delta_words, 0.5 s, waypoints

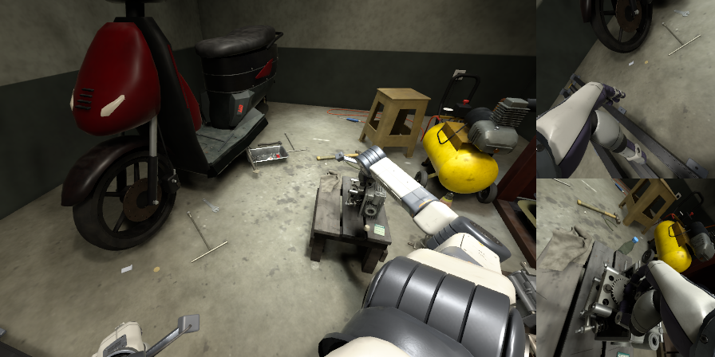R 373 549 693, 7 100 4, 52 -7 85, 5, tips 18 32 106, 19 59 108, 7 45 65, -10 40 58, -22 39 52. L -238 540 144, 0 100 0, 69 0 -72, 96, tips 15 12 123, 21 -106 124, 4 -106 125, -13 -107 122, -28 -104 102. Base. Camera 887, 0 59 81, 100 0 0

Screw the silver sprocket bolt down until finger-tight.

R right 1 up 1 away 1 ccw 10 tipright 1 close 1t500501501i500502500m500499509r500500506l501500505 L right 0 tipaway 0 B500500500
